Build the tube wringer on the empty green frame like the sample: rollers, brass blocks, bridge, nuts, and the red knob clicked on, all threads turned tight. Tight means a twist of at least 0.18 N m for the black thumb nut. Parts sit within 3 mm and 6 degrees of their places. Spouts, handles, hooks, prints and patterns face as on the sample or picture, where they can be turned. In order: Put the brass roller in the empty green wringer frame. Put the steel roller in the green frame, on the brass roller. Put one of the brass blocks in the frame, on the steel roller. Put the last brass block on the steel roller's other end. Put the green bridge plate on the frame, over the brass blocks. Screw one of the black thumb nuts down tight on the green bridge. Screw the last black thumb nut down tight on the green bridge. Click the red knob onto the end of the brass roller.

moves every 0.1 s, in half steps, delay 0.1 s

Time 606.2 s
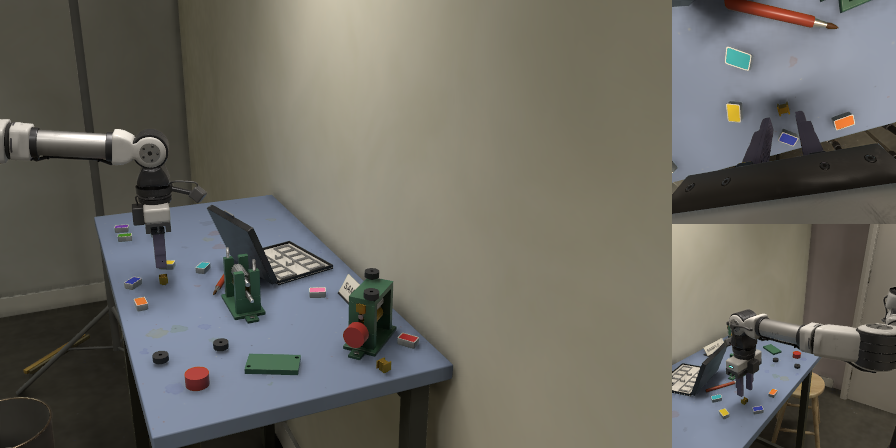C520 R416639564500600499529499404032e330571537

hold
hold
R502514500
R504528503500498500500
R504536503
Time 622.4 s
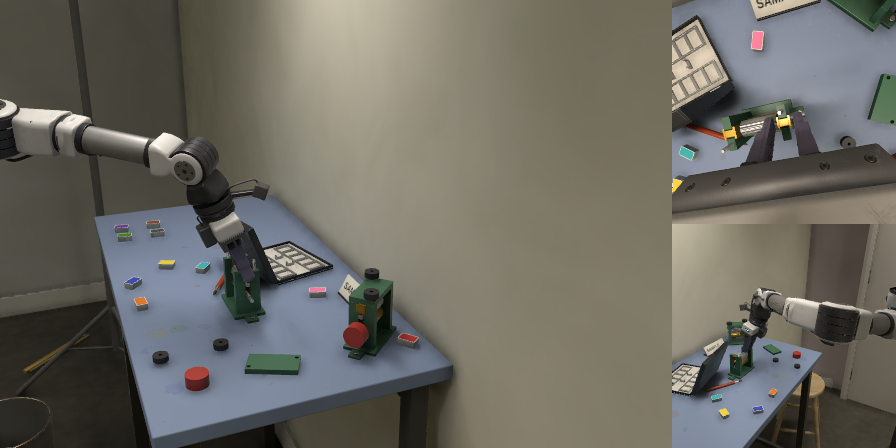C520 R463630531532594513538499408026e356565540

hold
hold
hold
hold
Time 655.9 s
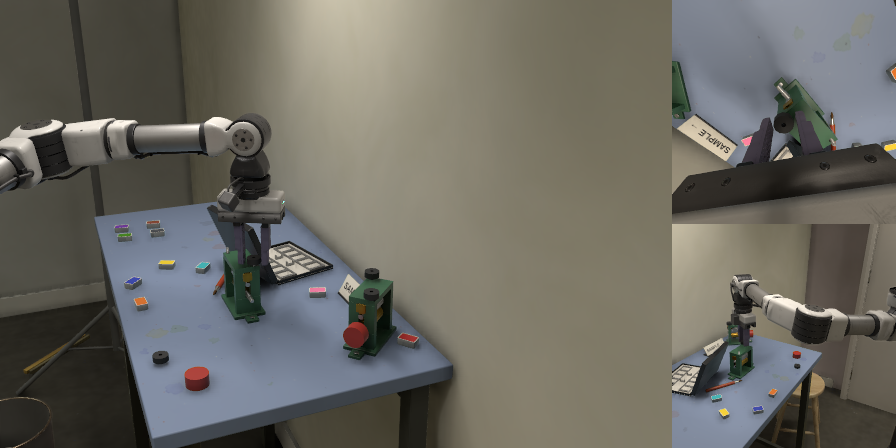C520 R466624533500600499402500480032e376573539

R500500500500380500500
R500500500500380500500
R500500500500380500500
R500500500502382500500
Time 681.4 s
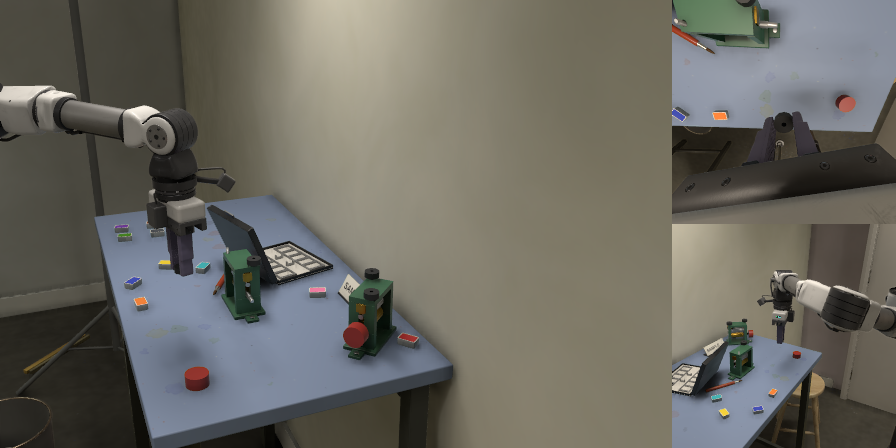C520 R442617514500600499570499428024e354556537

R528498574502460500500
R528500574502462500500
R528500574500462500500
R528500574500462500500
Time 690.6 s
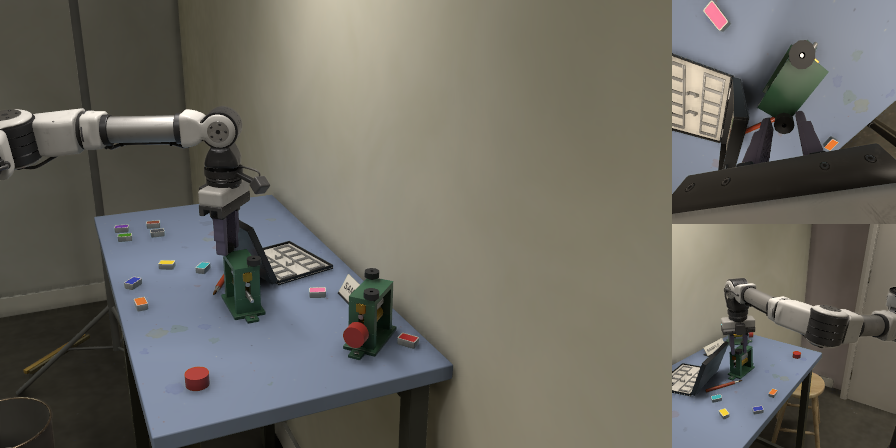C520 R453624547500600500486500401032e362569540

R500500500500382500500e500490498
R500500500502380500500
R500500500502380500500
R500500500500382500500
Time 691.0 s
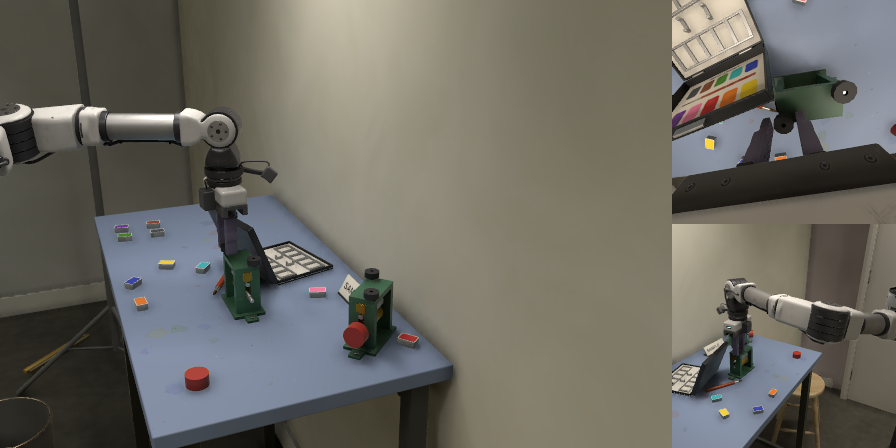C520 R453624547500600500563500423032e362566540

R500500500500382500500
R500498500500380500500
R500498500502380500500
R500500500502380500500
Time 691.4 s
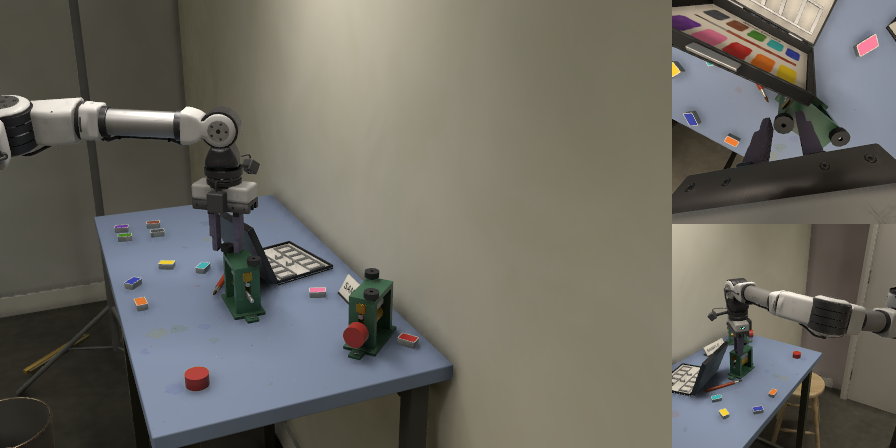C520 R453624547500600499600500494032e362562539

R500500500500382500500
R500500500500382500500e501486496
R500498500500382500500
R500500500500380500500
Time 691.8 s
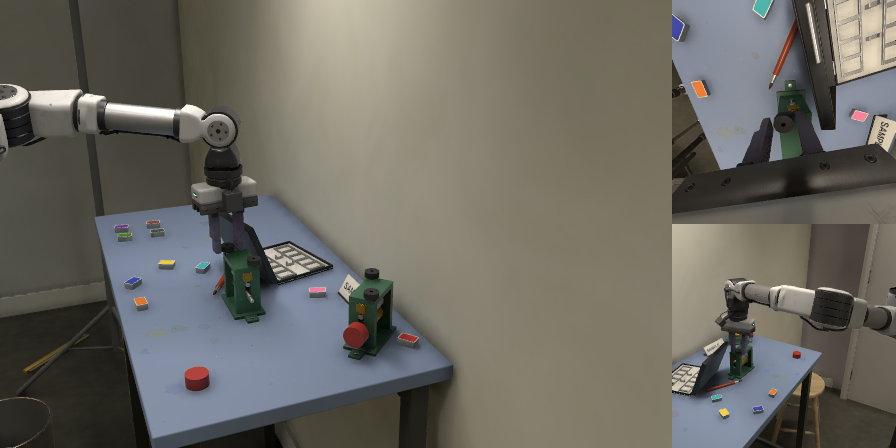C520 R453624547500600499573500569032e363558538

R500500500500404500500
R500500500500448500500
hold
hold
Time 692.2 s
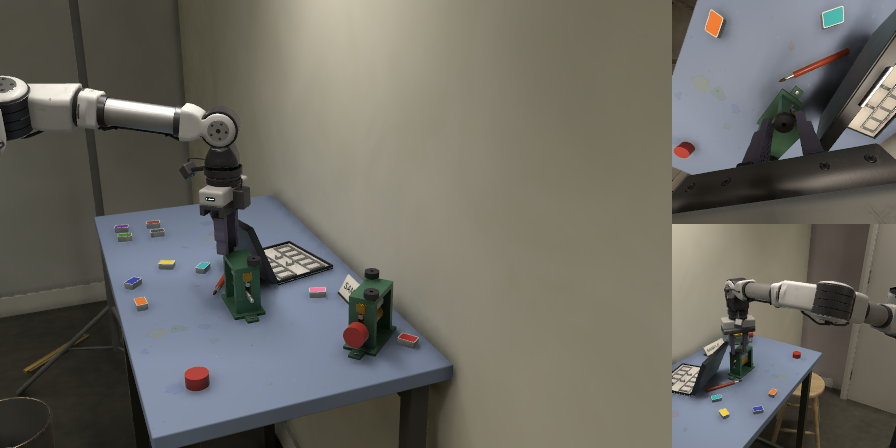C520 R453624547500600499527501596032e363555537

R500500500500502500468
hold
hold
hold
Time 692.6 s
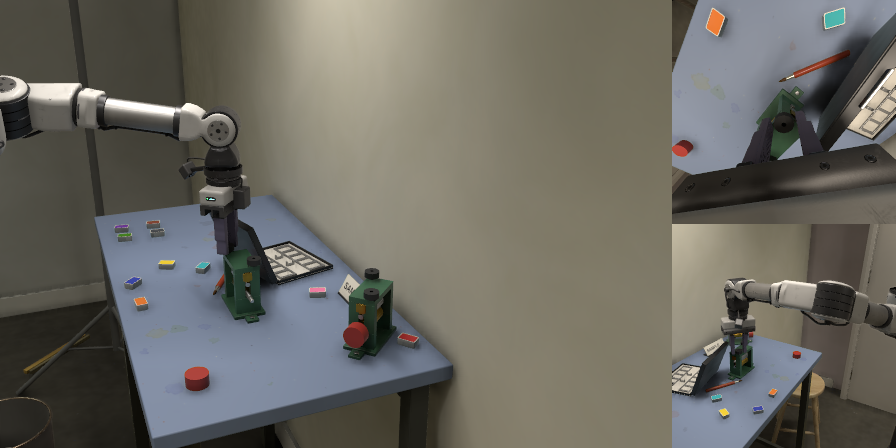C520 R453624547500600499527501596025e363555537

hold
hold
R500500500500522500500
R500500500500564500500
R500500500500598500500
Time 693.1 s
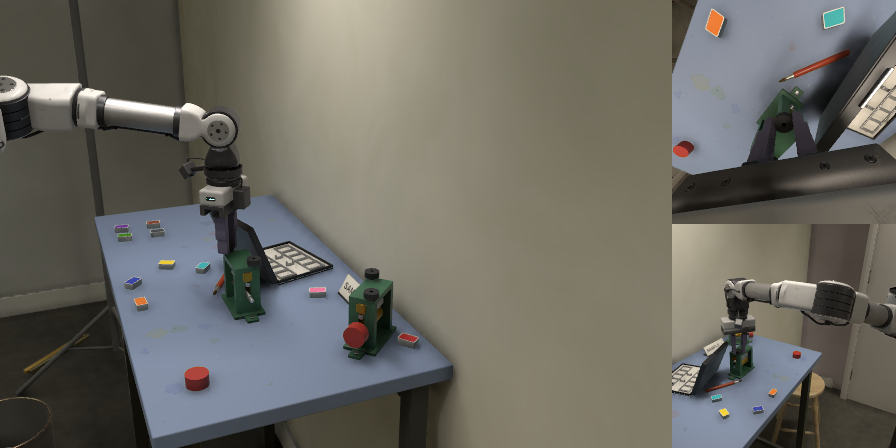C520 R453624547500600499537501593024e363556537

R500500500500610500500
R500500500500612500500
R500500500500612500500
R500500500500614500500
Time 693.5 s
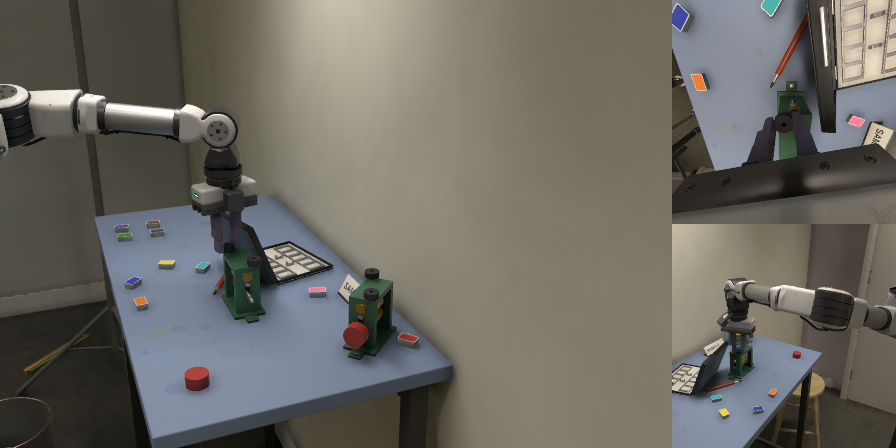C520 R453624547500600500591500542024e362560538

R500500500498614500500
R500500500498612500500
R500500500500612500500
R500500500498612500500
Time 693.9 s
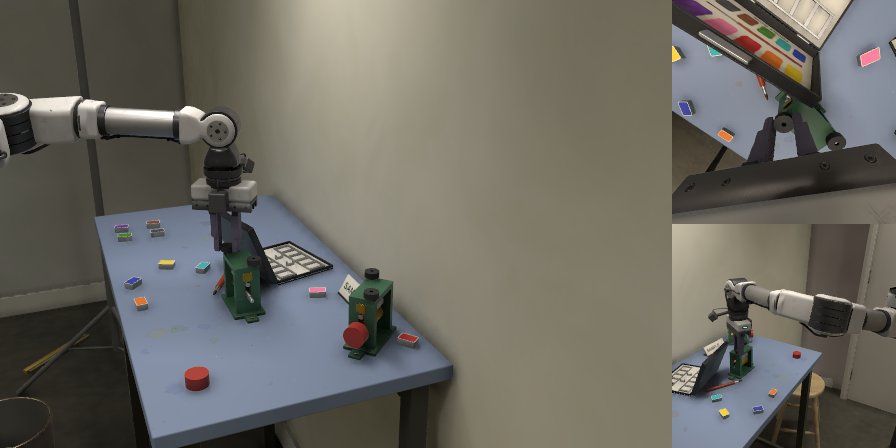C520 R453624547500600500594500467024e362564539

R500500500498612500500
R500500500498612500500e503522505
R500500500498614500500
R502500500498614500500
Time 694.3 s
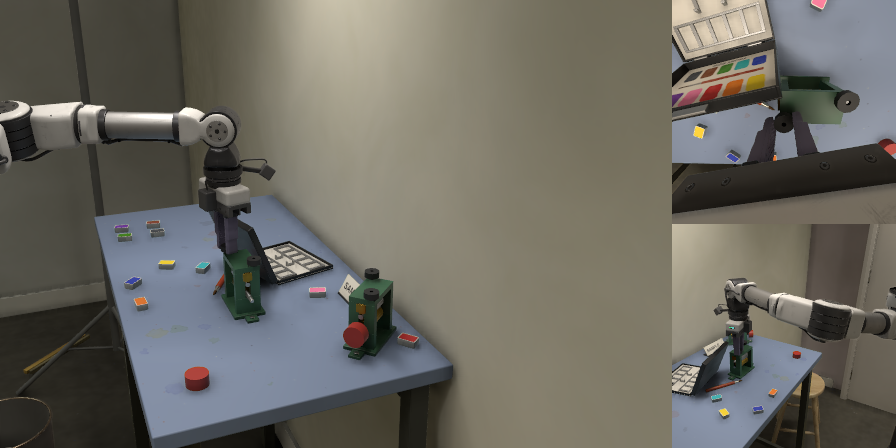C520 R452624547500600500544500410024e362568540

R500500500498612500500
R502500500498612500500
R500502500498612502500
R500502500498612502500
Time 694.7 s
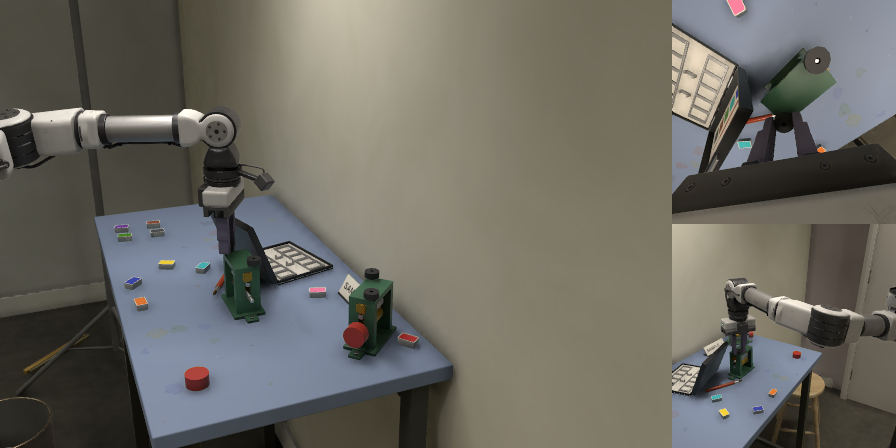C520 R452624547501600500468500405024e362570541

R500502500498612502500
R500502498498614502500
R500502498498614502500
R500502498498612502500
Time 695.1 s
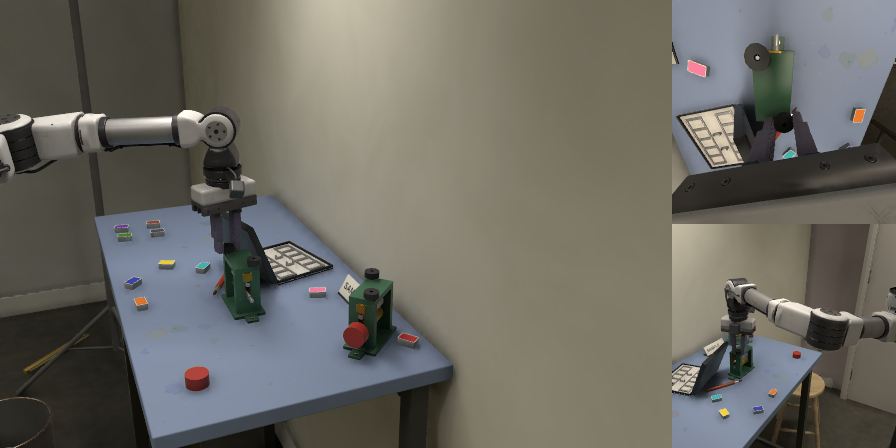C520 R453624547501600500411501455024e362572541

R500502500500612502500
R500502500500612502500
R500502498500614502500
R500502498500614502500e506514501
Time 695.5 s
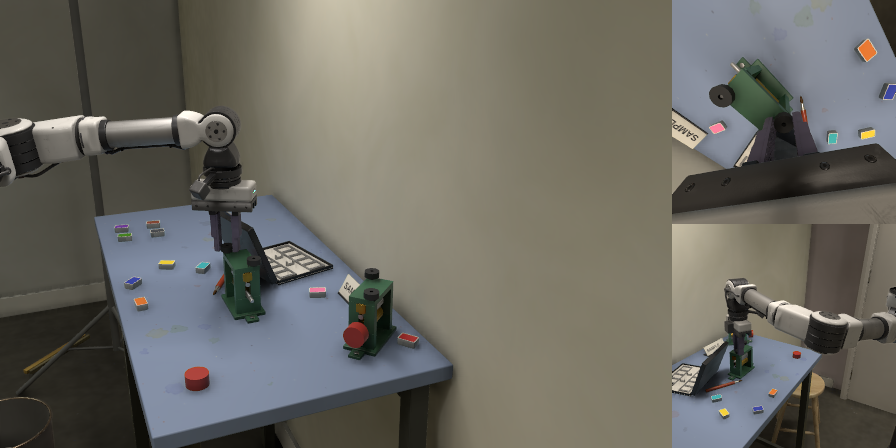C520 R453624547501600500405501530024e362574541

R500502498500612502500
R500502500500612502500
R500502500500612502500
R500502500500590502500
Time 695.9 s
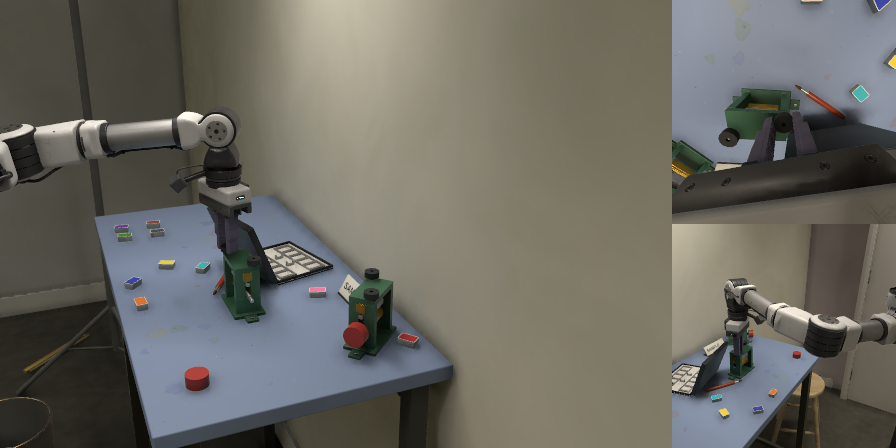C520 R453624547501600499453501588024e362576541

R500502500500548502500
hold
hold
R500502500500500502500
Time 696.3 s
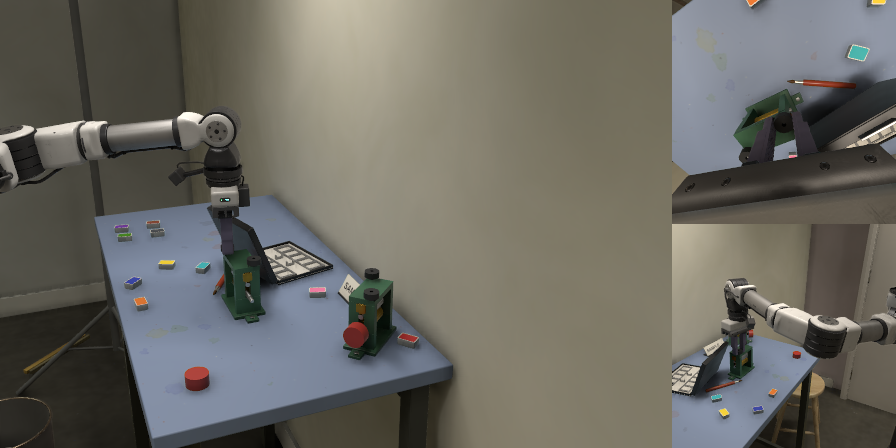C520 R453624547501600499482501598024e362577541

hold
R500502500500500502510
R500502500500500502508
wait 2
R500498500500492500500
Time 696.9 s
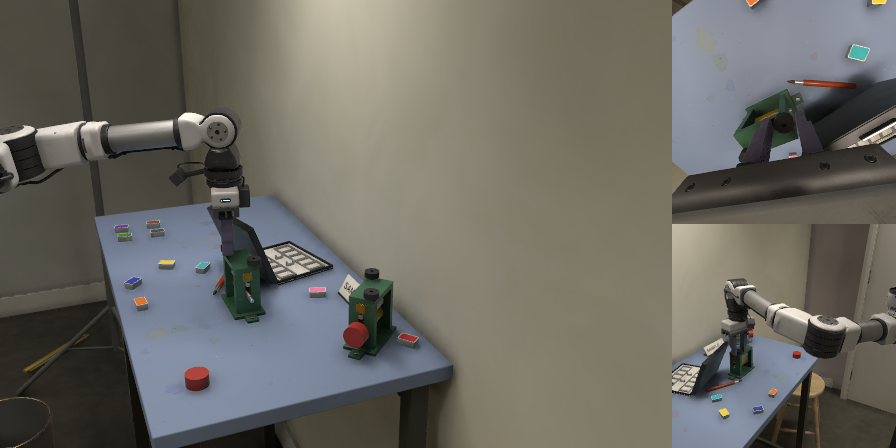C520 R453625547500600499483501598032e363577541

R500498500500454500500
R500498500500412500500
R500500500502388500500
R500500500502382500500
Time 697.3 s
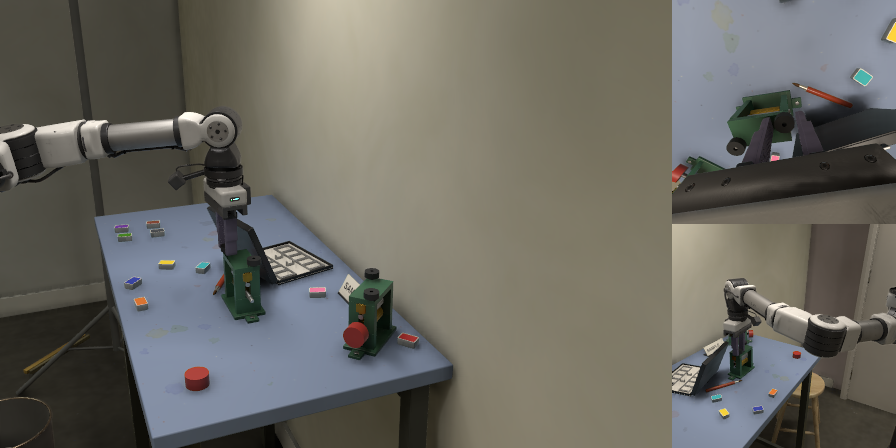C520 R453624547500600499438501578032e363575541

R500500500500380500500
R500500500500380500500
R500500500500380500500e500498500
R500500500500382500500
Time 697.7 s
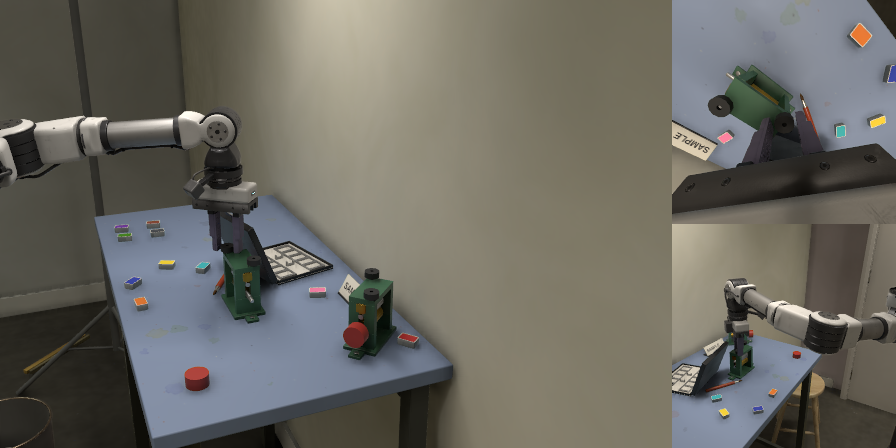C520 R453624547500600500400500507032e362574541

R500500500500382500500
R498500500500380500500
R500500500500380500500
R500500500500382500500
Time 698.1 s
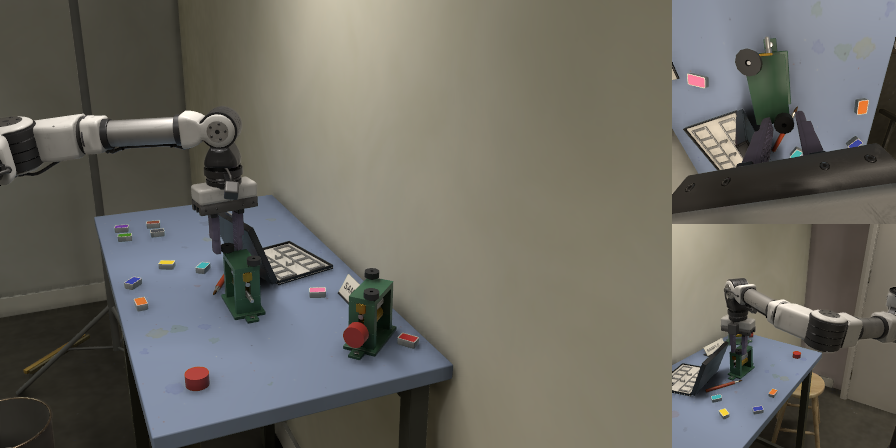C520 R453624547500600499427500432032e362572541

R500500500500382500500
R500500500502380500500
R500500500502380500500
R500498500500382500500
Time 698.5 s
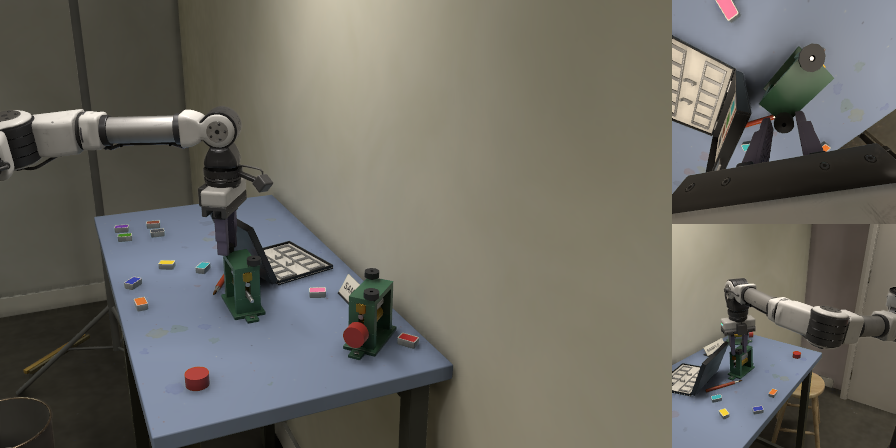C520 R453624547500600500500500400032e362569540

R500500500500382500500
R500500500500380500500
R500500500500380500500
R500500500500380500500
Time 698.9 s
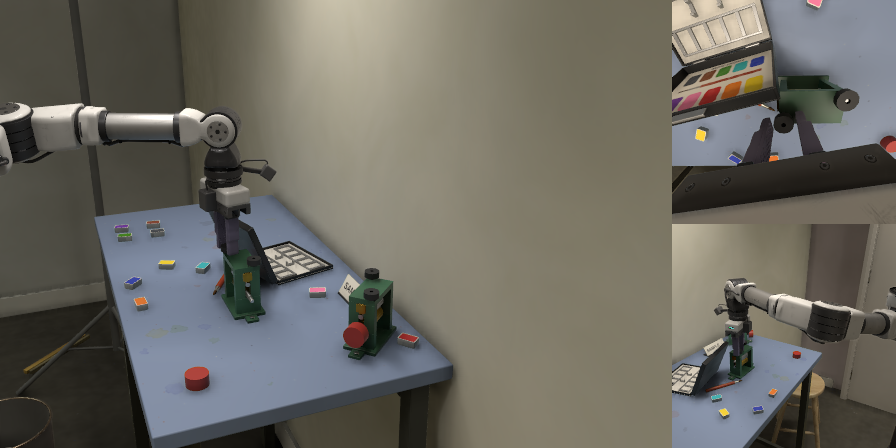C520 R453624547500600499573499432032e362566540

R500500500500382500500
R502498500502382500500
R500500500500382502500
R500500500500380500500e503486496
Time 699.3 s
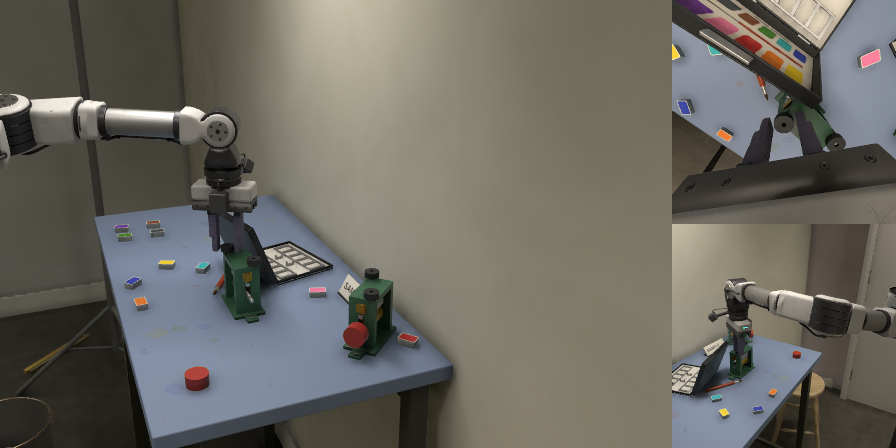C520 R453624547500600499600500507032e363562539

R500500500500380500500
R498500500502380500500
R500498500502382500500
R500500500500388500500
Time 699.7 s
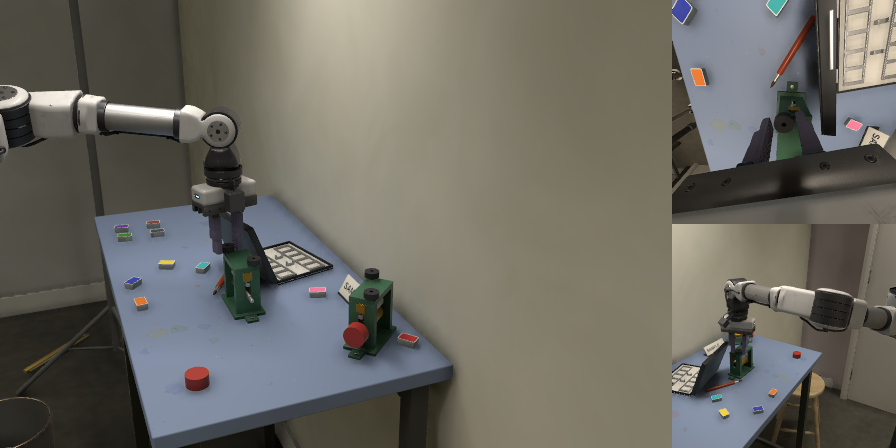C520 R453624547500600500563500578032e363558538

R500500500500426500500
hold
hold
R500500500500500500468
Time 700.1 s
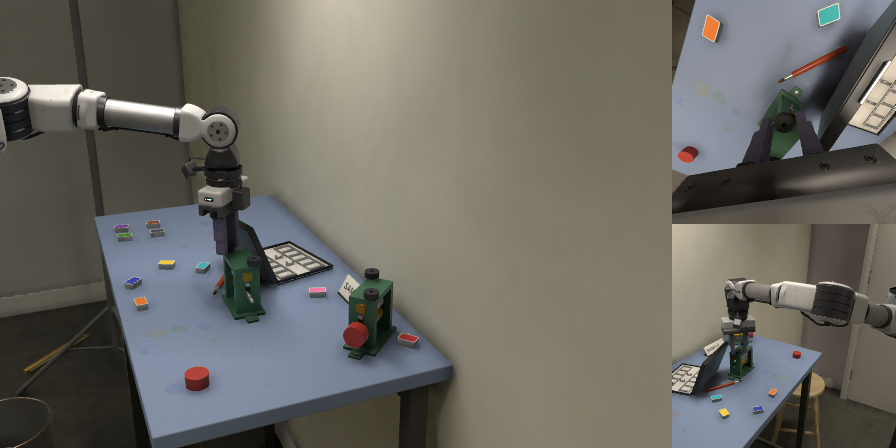C520 R453624547500600500534500594032e363556537

hold
hold
hold
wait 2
R500500500500508500500
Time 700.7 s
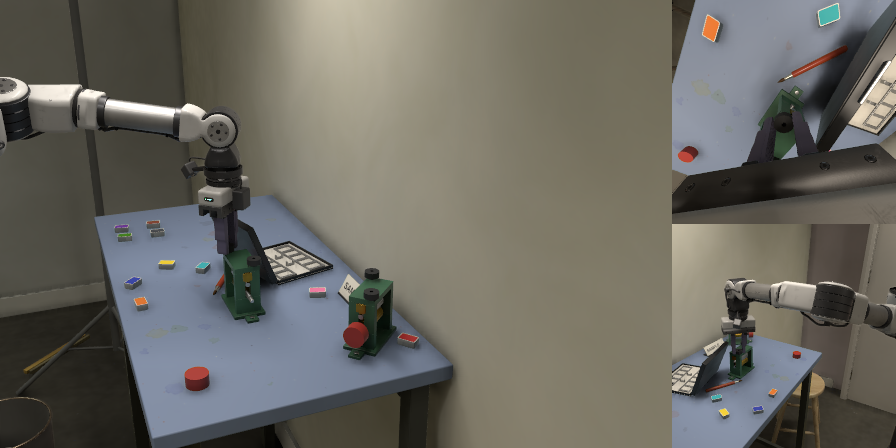C520 R453624547500600500534500594024e363556537

R500500500498546500500
R500500500498588500500
R500500500498614500500
R500500500498618500500
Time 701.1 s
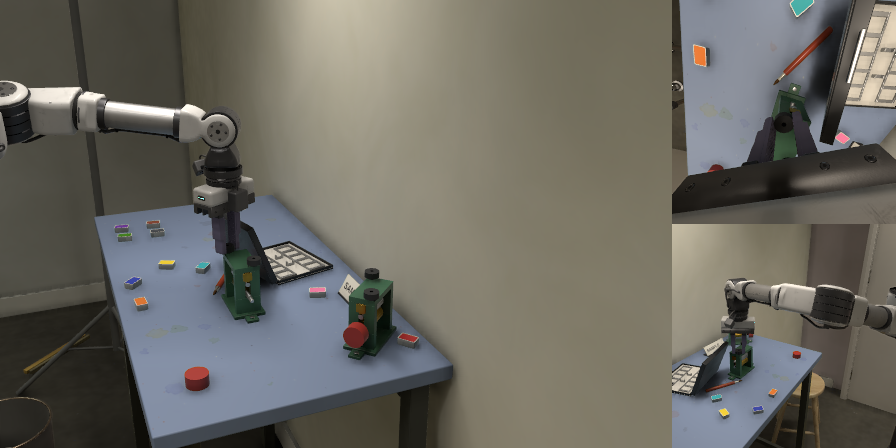C520 R453624547500600500575500566024e362559538

R500500500498618500500
R500500500498618500500
R500500500498620502500e501528506
R500500500498620502500
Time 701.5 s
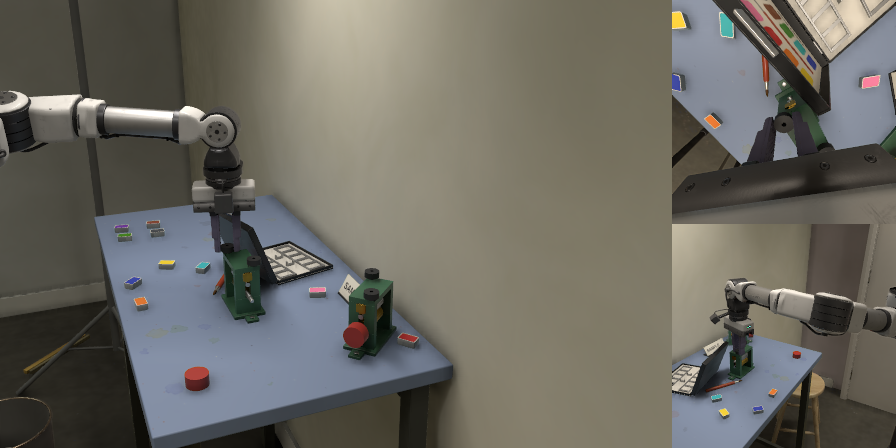C520 R453624547501600500600499491024e362563539

R500500500498620502500
R500500500498618502500
R500500500498618502500
R500500500500620502500
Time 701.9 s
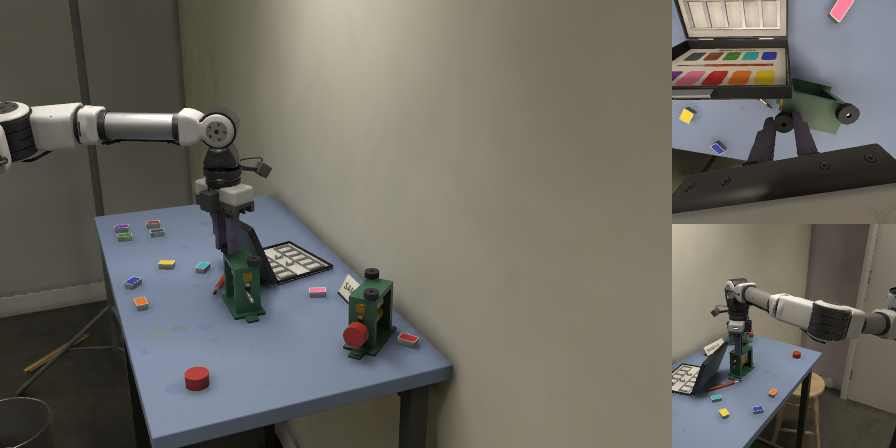C520 R452624547501600500561499421024e362567540

R500500500500620502500
R500500500500620502500
R500500500500618502500
R500500500500620502500
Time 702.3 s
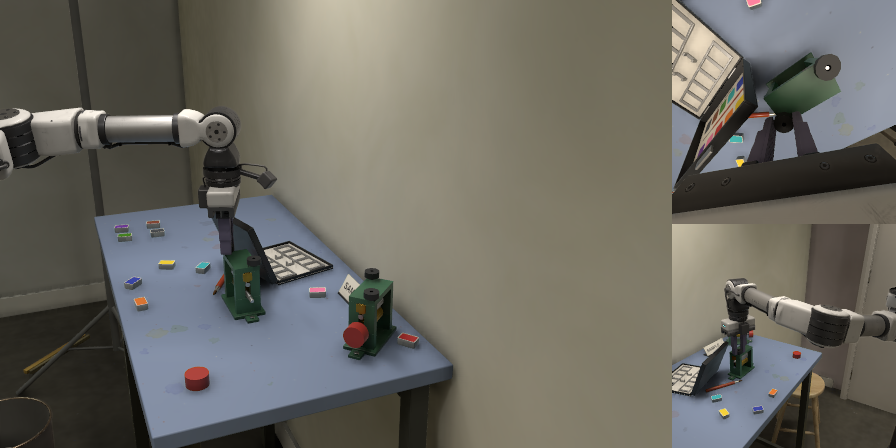C520 R452624547501600500483500401024e362570540

R500500500500620502500
R500500500500620502500
R500500500500618502500
R500500500500618502500
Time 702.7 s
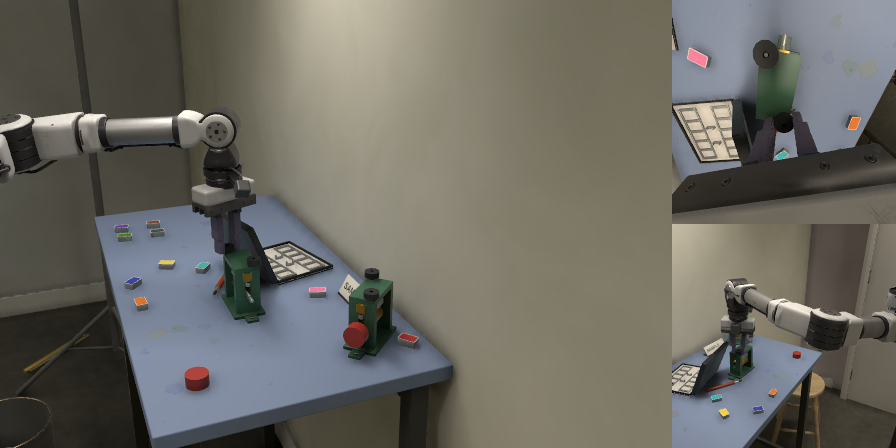C520 R453624547501600500416500445024e362572541

R500500498500620502500
R500500498500620502500
R500500498500620502500
R500500500500618502500e506514501
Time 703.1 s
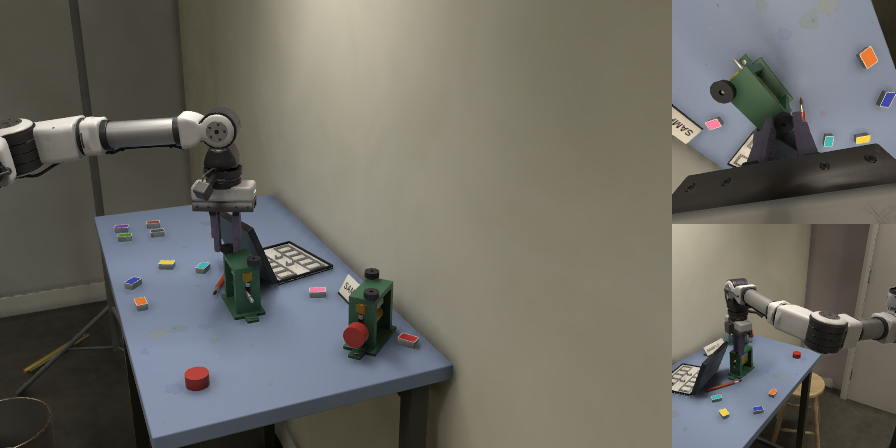C520 R453624547501600500403501524024e362574541

R500500500500620502500
R500500500500620502500
R500500498500620502500
R500500498500610502500
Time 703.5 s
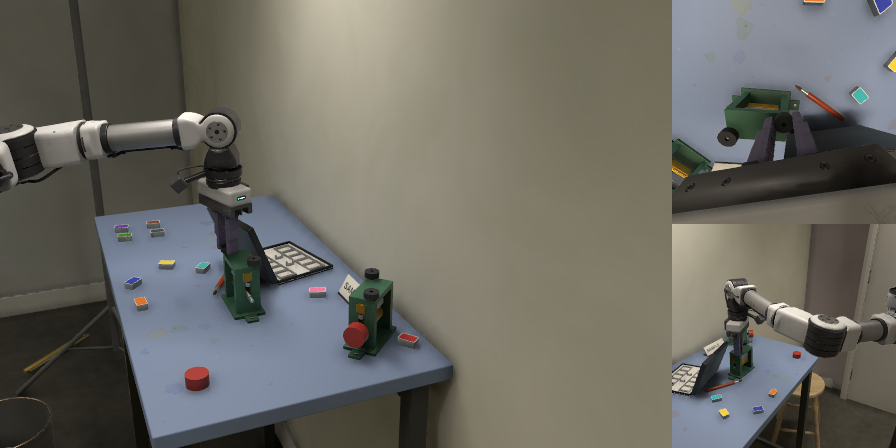C520 R453624547501600500452501588024e362576541

R500500500500574502500
hold
hold
hold
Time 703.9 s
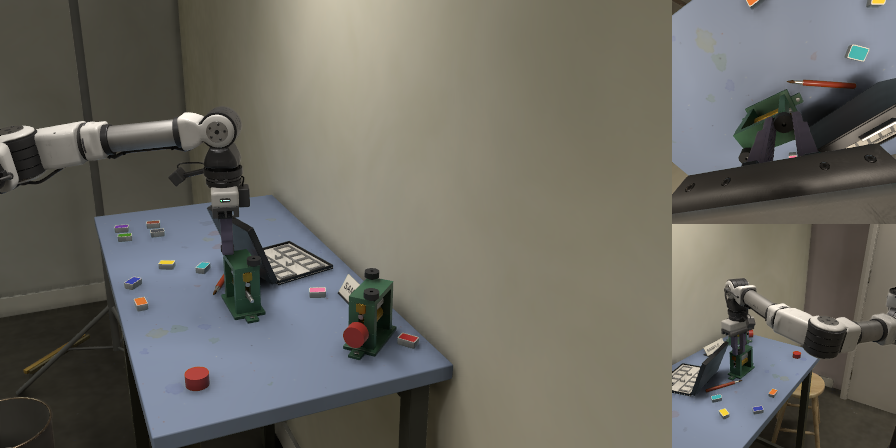C520 R453624547501600500483501598024e363577541

R500500500500500502510
R500500500500500502508
hold
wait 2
R500500500500500500500
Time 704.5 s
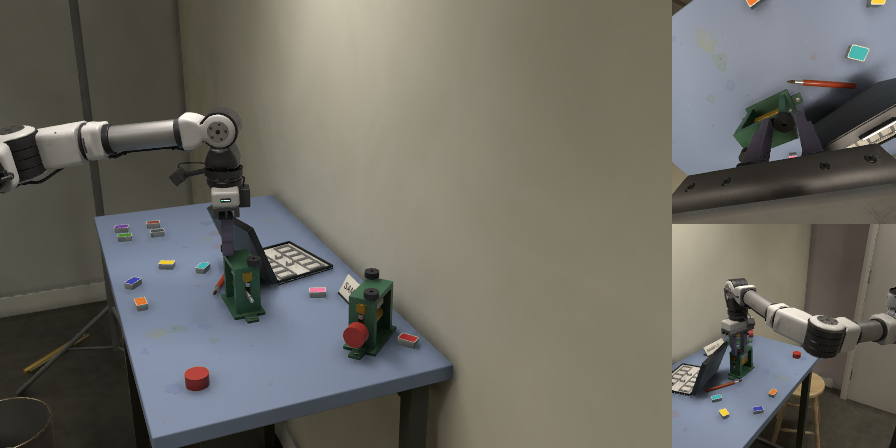C520 R453624547500600500482500598032e363577541

R500500500500476500500
R500500500500432500500
R500500500500396500500
R500500500500382500500
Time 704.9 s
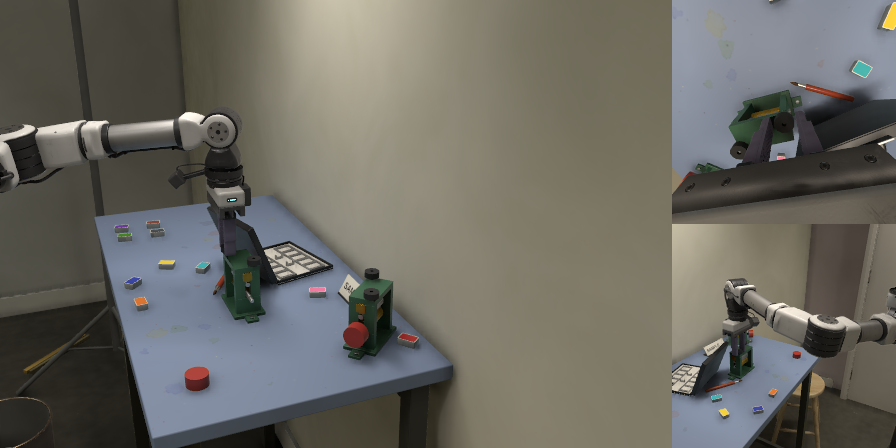C520 R453624547500600499446501584032e363576541

R500500500500380500500
R500500500502380500500
R500500500502382500500e500498500
R500500500500382500500
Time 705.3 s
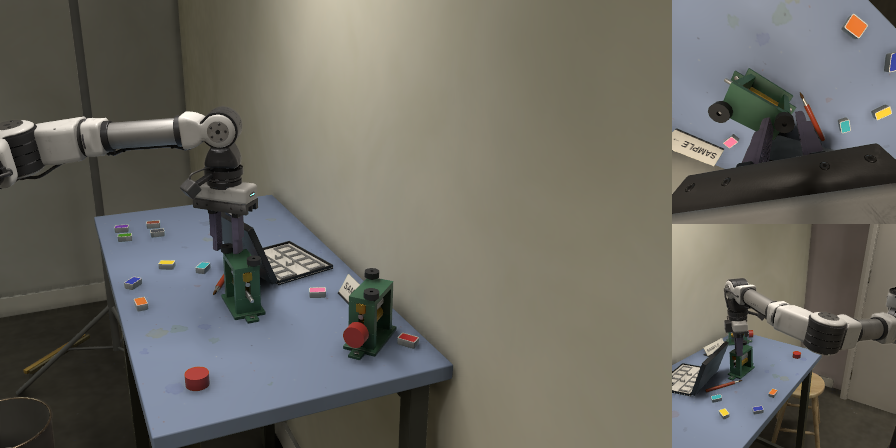C520 R453624547500600500402500518032e363574541

R500500500500380500500
R498500500500380500500
R500500500500382500500
R500500500500382500500
